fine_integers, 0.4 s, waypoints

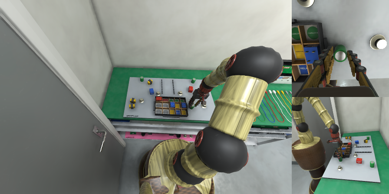R 433 -280 915, 0 1 -100, -21 -98 -1, 35. Base. Camera 45 177 1736, 53 -9 -84, -16 -99 0
43266,-27975,91494,-31181,3350,-5,3498,0,0,0

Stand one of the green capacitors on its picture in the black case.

43301,-27969,92060,-31256,3357,25,2774,-2,-6,0
